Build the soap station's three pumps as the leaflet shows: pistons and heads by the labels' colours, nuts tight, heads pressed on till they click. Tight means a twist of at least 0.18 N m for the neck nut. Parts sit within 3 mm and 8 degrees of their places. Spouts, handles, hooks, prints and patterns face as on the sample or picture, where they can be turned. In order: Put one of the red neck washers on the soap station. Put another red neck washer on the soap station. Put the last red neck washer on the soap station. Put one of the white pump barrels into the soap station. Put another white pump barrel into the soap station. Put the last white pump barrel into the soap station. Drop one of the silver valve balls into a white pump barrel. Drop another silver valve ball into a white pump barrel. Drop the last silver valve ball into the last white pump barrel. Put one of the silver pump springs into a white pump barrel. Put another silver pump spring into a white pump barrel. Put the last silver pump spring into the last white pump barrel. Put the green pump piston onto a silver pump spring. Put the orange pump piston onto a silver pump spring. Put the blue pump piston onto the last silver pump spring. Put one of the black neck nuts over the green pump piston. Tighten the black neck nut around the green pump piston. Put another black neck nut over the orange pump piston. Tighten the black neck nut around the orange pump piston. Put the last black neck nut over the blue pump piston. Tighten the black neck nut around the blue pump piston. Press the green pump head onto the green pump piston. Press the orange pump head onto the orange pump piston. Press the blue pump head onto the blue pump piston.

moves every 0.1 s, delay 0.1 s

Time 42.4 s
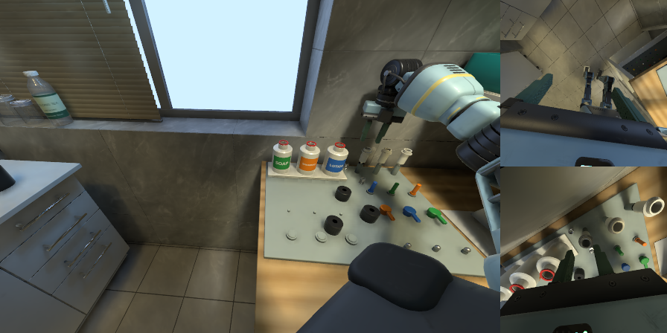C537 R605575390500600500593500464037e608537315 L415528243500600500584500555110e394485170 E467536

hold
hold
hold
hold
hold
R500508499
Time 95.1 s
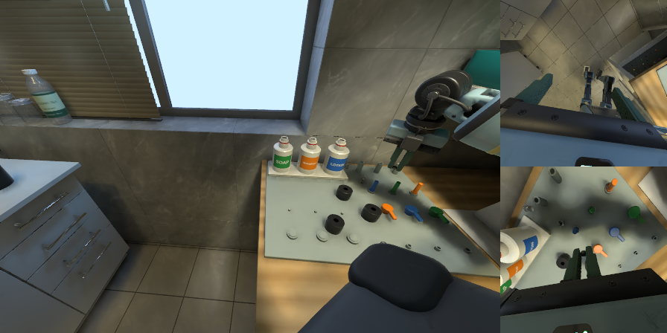C537 R601575355507599508574500433011e633543284 L415527243500600500584500555110e394485170 E467536

R472483540501496500500
R472483541501496500500
R472483541500496500500
R472483540500497499500
R476485535501497499500
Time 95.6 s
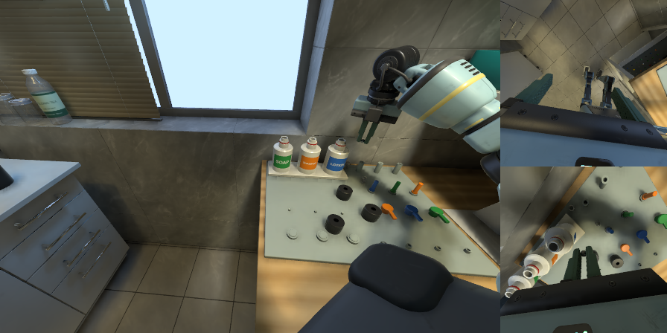C537 R585565378506600507579500439011e616542308 L415527243500600500584500555110e394485170 E467536

R482488526
R489492517501499500500
R494496510501499500500
R498498504
hold
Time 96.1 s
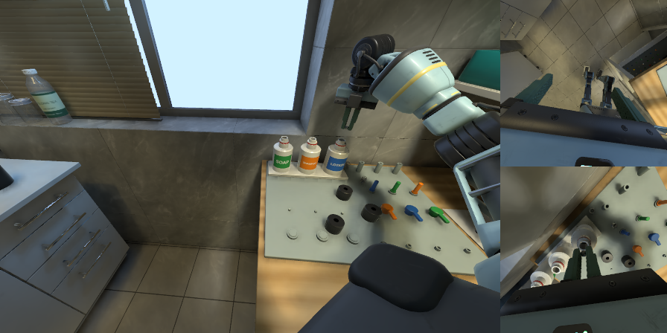C537 R578561388506599508581500441011e602539320 L415527243500600500584500555110e394485170 E467536

R500500500
hold
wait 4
R500509500
R499519500
R500523500
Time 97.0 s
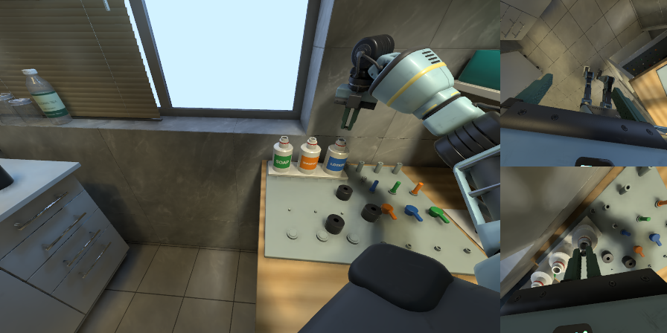C537 R578562388506599509581500441011e602540320 L415527243500600500584500555110e394485170 E467536

R500521499e508504495
R500513499e505501497
R500505500500500500511e502501498
hold
hold
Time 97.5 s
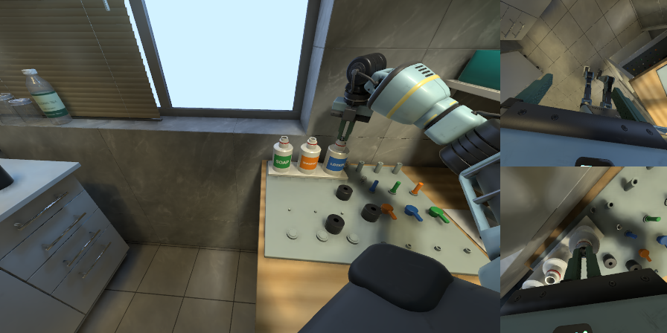C537 R578571388506599509581500441011e605542318 L415527243500600500584500555110e394485170 E467536

hold
hold
hold
R500492498
R500487494499500501507
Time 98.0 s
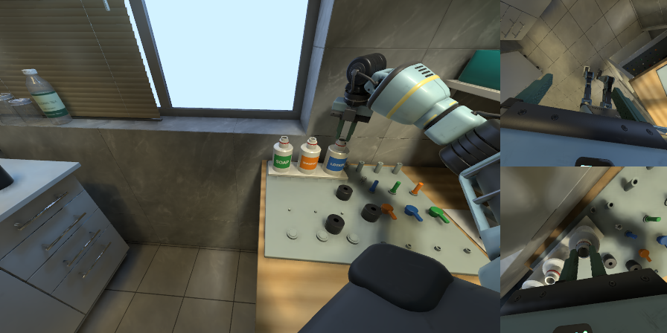C537 R578571388506599509581500441022e605542318 L415527243500600500584500555110e394485170 E467536

R500493483
R501503471498500501500
R502511460497500502500
R501516454497500502500
R501518450497500502500
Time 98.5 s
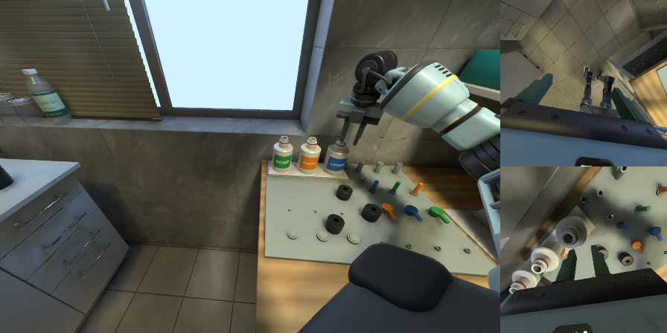C537 R578570376504600506581500442029e613542312 L415527243500600500584500555110e394485170 E467536

R501519449496500503500
R501518449496500503500
R501518450496500503500
R502518450496500503500e522500465
R502519449496500503500e519501464
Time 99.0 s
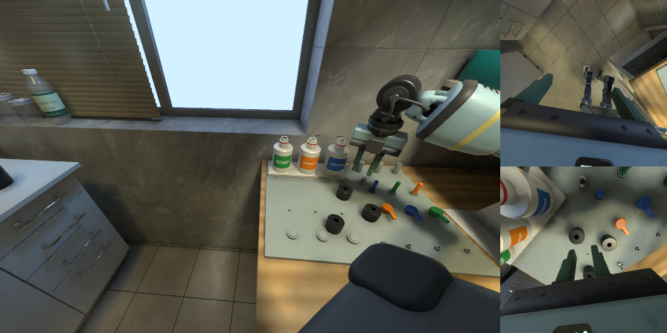C537 R578580349501600501581500442029e628542293 L415527243500600500584500555110e394485170 E467536

R501518450496500503500e517498463
R501518450496500502500e514496464
R501518451496500502500e514497461
R501517453496500503500e511497462
R501513462e507499470
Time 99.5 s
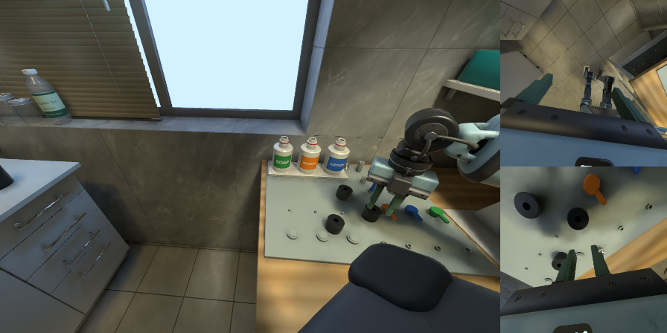C537 R579589325497600495581500442029e637541273 L415527243500600500584500555110e394485170 E467536

R500509473498500502500
R500506485
R500503493
hold
hold
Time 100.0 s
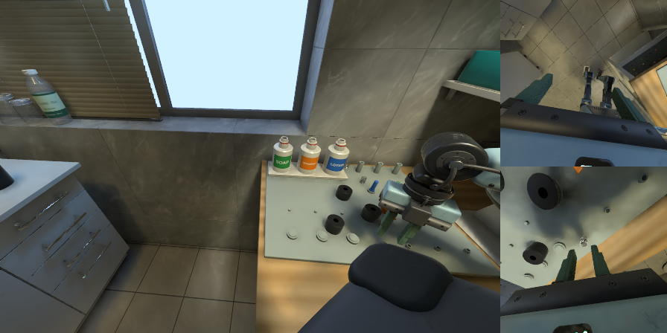C537 R579595309494599492581500442029e639541262 L415527243500600500584500555110e394485170 E467536

hold
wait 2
R500508500
R500516500
R500519500
R500517500
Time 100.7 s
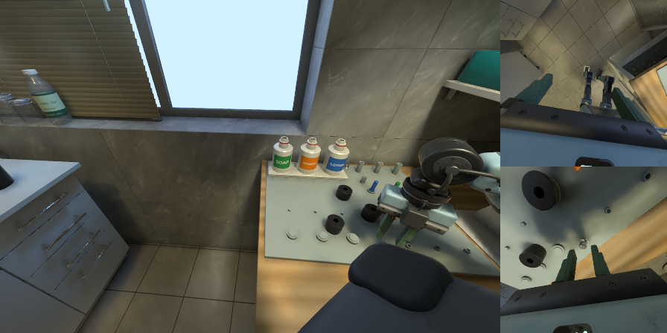C537 R579598309494599491581500442029e639540262 L415527243500600500584500555110e394485170 E467536

R500511500
R500506500
hold
hold
hold
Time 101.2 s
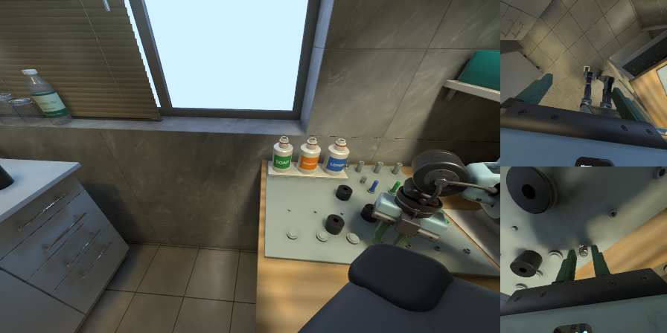C537 R579604309494599491581500442029e639540263 L415527243500600500584500555110e394485170 E467536

R500500500500500500497
hold
R500500500500500500497
hold
R500500500500500500497
hold
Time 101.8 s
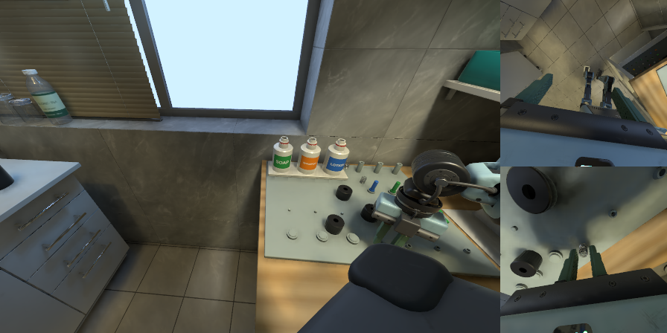C537 R579604309494599491581500442022e639540263 L415527243500600500584500555110e394485170 E467536

R500500500500500500497
hold
R500500500500500500497
hold
R500500500500500500497
hold
R500495500
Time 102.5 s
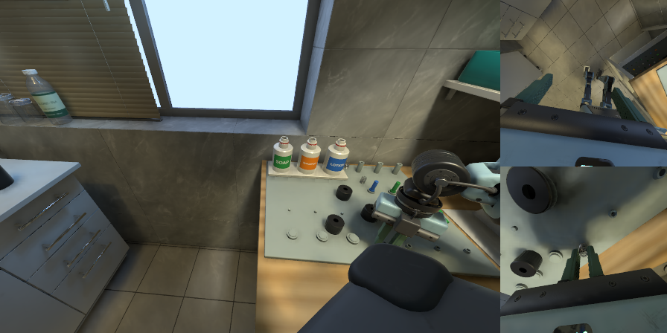C537 R579604309494599491581500442016e639540263 L415527243500600500584500555110e394485170 E467536

R500487500
R497477505500500500497e499503505
R492469514e497505518
R486470523e492506534
R481478530
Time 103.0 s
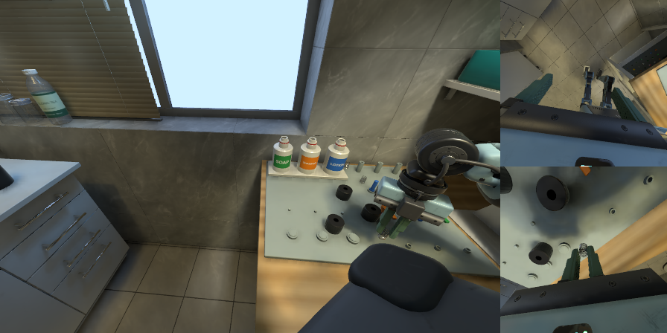C537 R577592313494599492581500442016e639540266 L415527243500600500584500555110e394485170 E467536

R477484536
R475485540
R473484542
R473484542
R473484543
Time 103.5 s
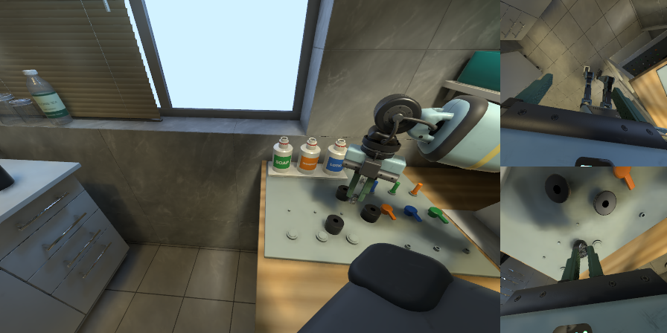C537 R564583334494599491581500442016e629542291 L415527243500600500584500555110e394485170 E467536

R473483543
R473483543
R473483543
R473483543
R473484543e457495531
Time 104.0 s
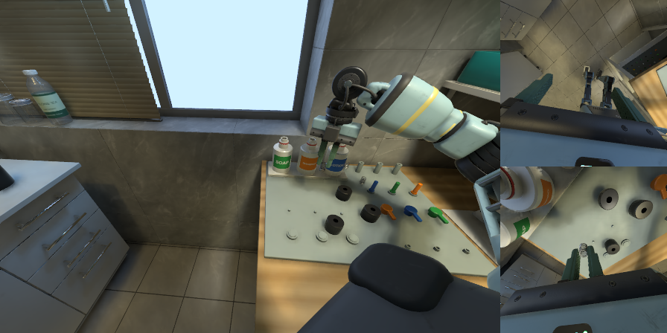C537 R549574357494599491581500442016e610544314 L415527243500600500584500555110e394485170 E467536

R473484543e456489527
R473483543501499499500e454482523
R474483542e453475518 Le500499500
R475484541e450476514
R479486537
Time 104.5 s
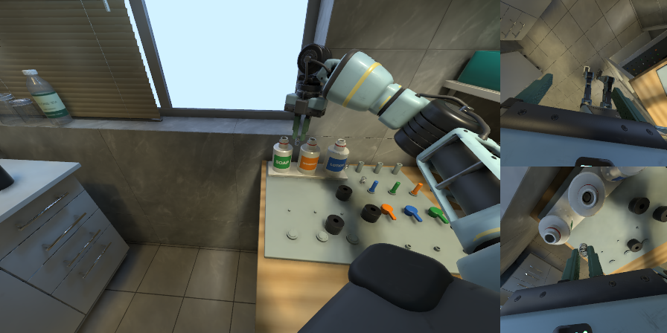C537 R534564380494599490582499443016e585536328 L415527243500600500584500555110e394485170 E467536

R483489530
R488492521
R494495512
R499498506
R501500503
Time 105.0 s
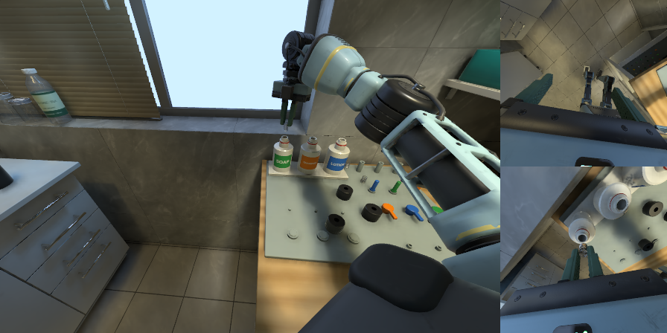C537 R527559392494599490582499443016e563528331 L415526243500600500584500555110e394485170 E467536

hold
hold
hold
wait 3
R500507501 Le499495499
R500514501
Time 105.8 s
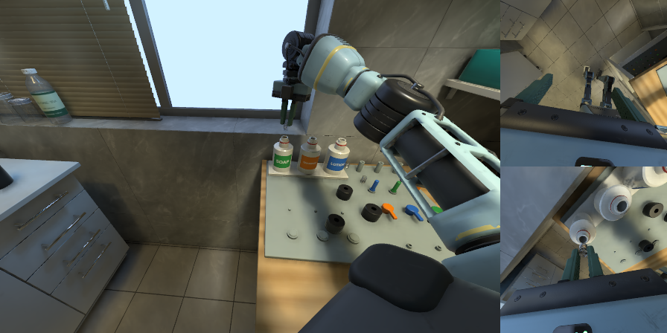C537 R527559392494599491582499443016e562528331 L415526243500600500584500555110e394485170 E467536

R501516501
R501516500
R500511500
R500509500
R500508500
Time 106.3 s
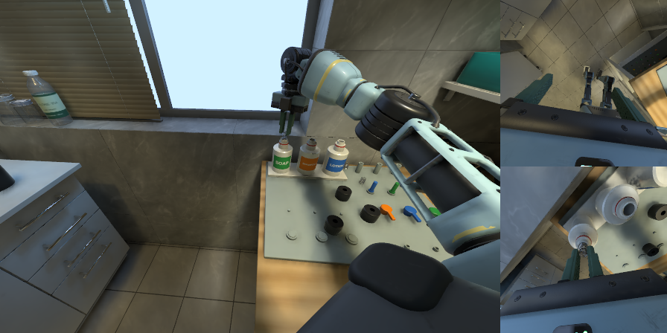C537 R527568393494599491582499443016e565533332 L415528243500600500584500555110e394485170 E467536

R500508500
R500506500
R500504500500500500510
hold
hold
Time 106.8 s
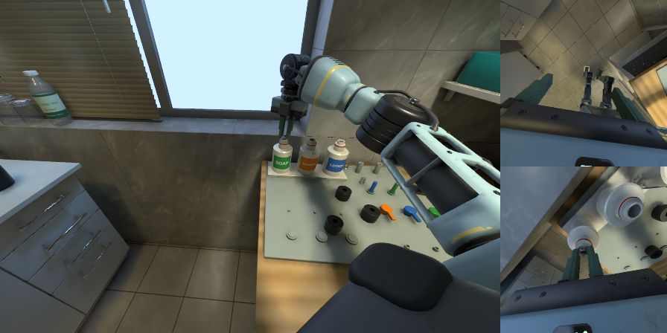C537 R527572393494599491582499443016e566535332 L415528243500600500584500555110e394485170 E467536

hold
hold
hold
R501491499500503500500
R502482498501508500500
R504482495502520498500
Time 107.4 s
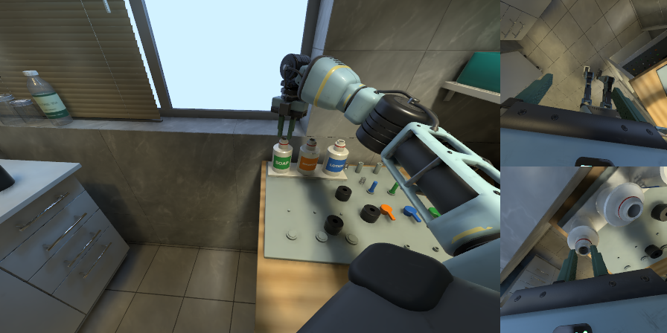C537 R527571393494599491581499441026e566534332 L415528243500600500584500555110e394485170 E467536

R507489492503532497500
R509497490503540496500
R511503489502543495500
R512506487501545495500
R514508486501548494500
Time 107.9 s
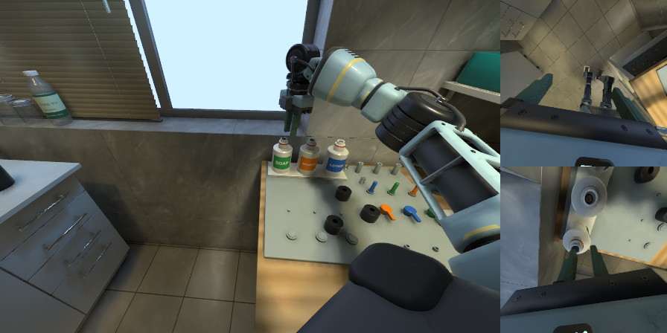C537 R531566389497600498541500409026e576534330 L415528243500600500584500555110e394485170 E467536

R517508485500549494500
R519508485498549494500
R521508484497549495500e516502494
R522509483497548495503e519503493
R525509482496549495500e520504491
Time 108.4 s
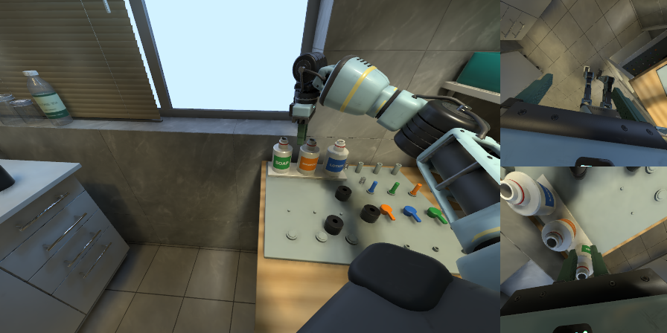C537 R541571380507600495446500416026e586536327 L415528243500600500584500555110e394485170 E467536

R528509481494549496500
R531509481494549498500
R534511481494549499500
R539511480494549500500
R542511481494548501500
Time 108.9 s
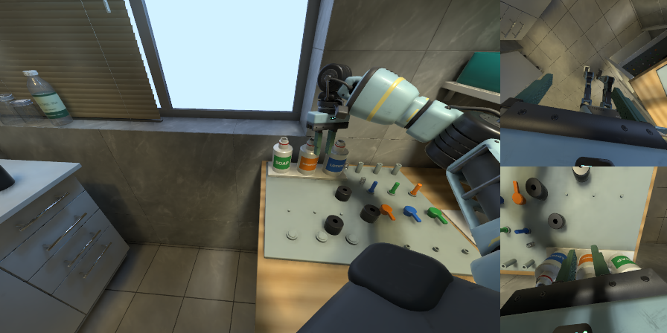C537 R557576370501598481400499492029e601540320 L415528243500600500584500555110e394485170 E467536

R541511486494548502500
R539512493494549502500
R535512502495549503500
R531512509496549504500
R527512517497549505500
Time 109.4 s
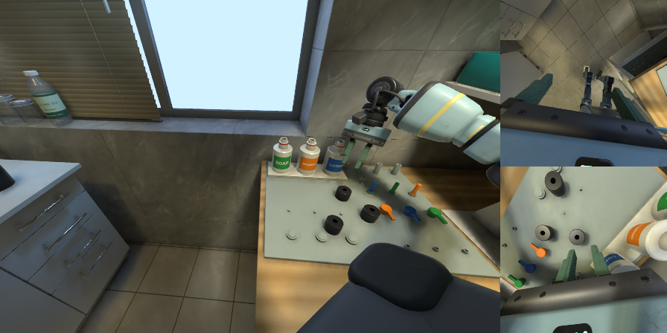C537 R578582364477595480434499575029e619543305 L415528243500600500584500555110e394485170 E467536

R524513525498548506500
R520513532499548506500
R518513538500548506500
R516512543501547505500
R514512544502545504500
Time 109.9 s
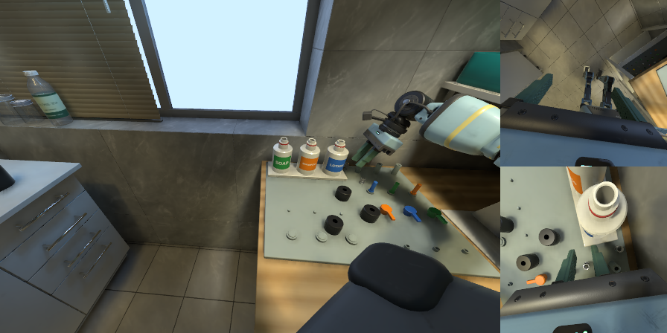C537 R591589379460591508520500598029e624544299 L415528243500600500584500555110e394485170 E467536

R509510536503535503500
R505508526502524502500
R502507515502513501500
R500506506
R500503501500501500500
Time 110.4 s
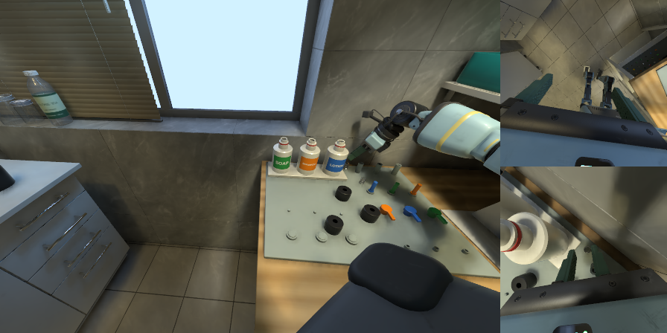C537 R596594395466588532569501572029e623545301 L415528243500600500584500555110e394485170 E467536

R500500500500500500500
hold
hold
hold
R500509501
R501517502
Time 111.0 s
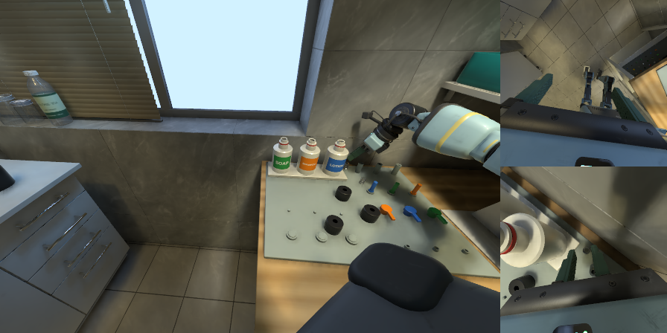C537 R596595396466588533570500571029e623545301 L415528243500600500584500555110e394485170 E467536

R501520501
R500518500
R500512500
R500507500
hold
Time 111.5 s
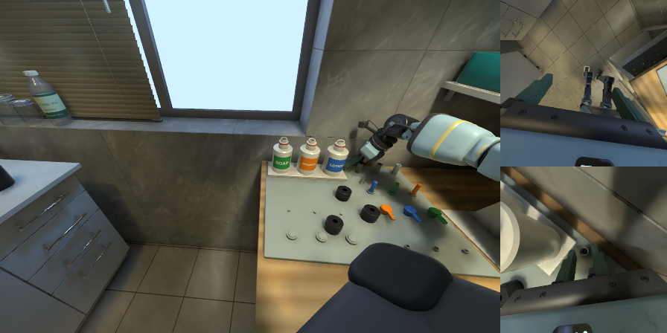C537 R596604397466588533570500571029e622546302 L415528243500600500584500555110e394485170 E467536

hold
hold
R500500500500500500497
hold
R501500500500500500497
R500500500500500500497
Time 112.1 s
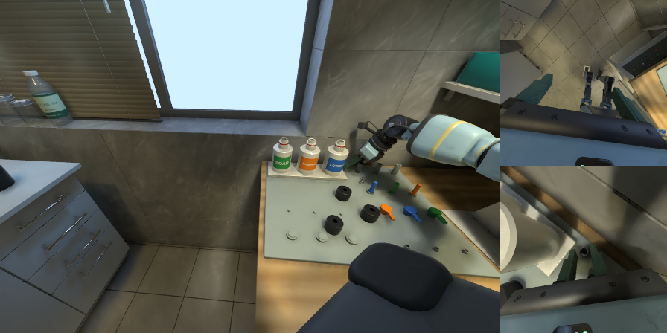C537 R596604397466588533570500571025e622546302 L415528243500600500584500555110e394485170 E467536

R500500500
R500500500500500500497
hold
R500500500500500500497
hold
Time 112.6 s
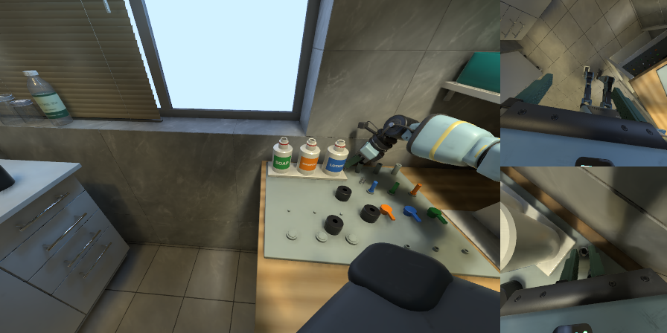C537 R596604397466588533570500571017e622546302 L415528243500600500584500555110e394485170 E467536

R500500500500500500497
hold
R500500500500500500497
R500495500
R500487500500499500497
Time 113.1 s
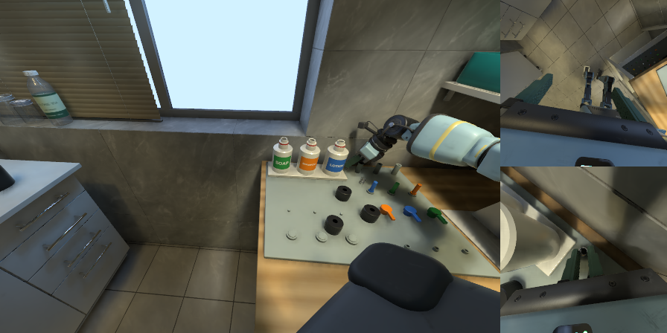C537 R596604397466588533570500571016e622546302 L415528243500600500584500555110e394485170 E467536

R499479495500492500500
R496473488500480500500
R495474482500470500500
R494481478500464500500
R494488475499460500500
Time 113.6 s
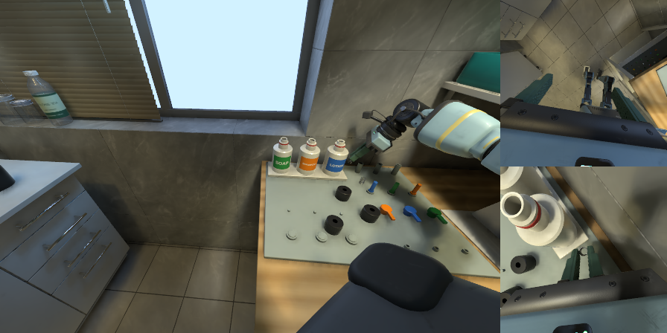C537 R595592391457588520542500591016e622545302 L415528243500600500584500555110e394485170 E467536

R493489472499455500500
R492488470500451500500
R492488471500450500500
R493488471500449500500
R492488472500449500500e488496513
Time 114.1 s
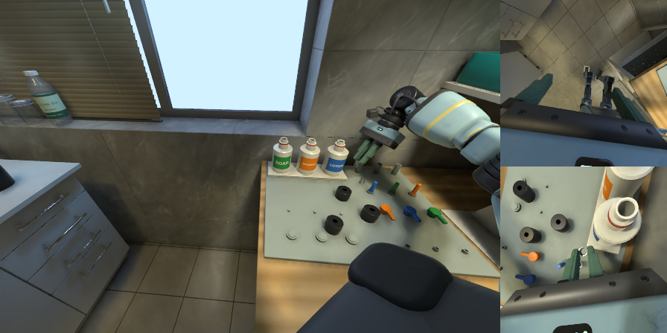C537 R591586375457588480457500590016e616546309 L415528243500600500584500555110e394485170 E467536

R492489478500458500500e492492508
R494492486500471499500e494488505 Le500500501
R496495491500480499500e496486503 Le500500501
R496496493500483500500e496486503 Le500500501
R495496494499484500500e496486502 Le500500501
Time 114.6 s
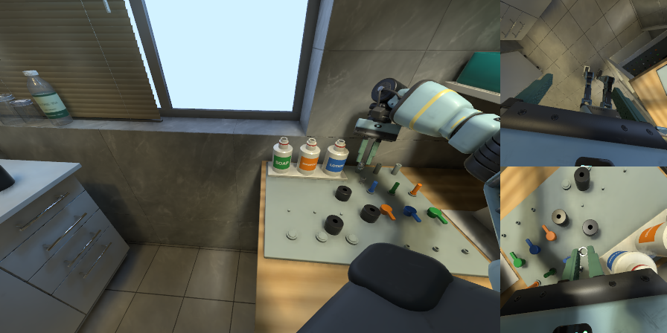C537 R587581366478588459412500548016e612541313 L415528243500600500584500555110e394485170 E467536

R496496493499484500500e496488501
R493494493500480500500e495485501
R488493493500474500500e491482504
R484492495500472500500e487481507
R483492498500474500500e486484507
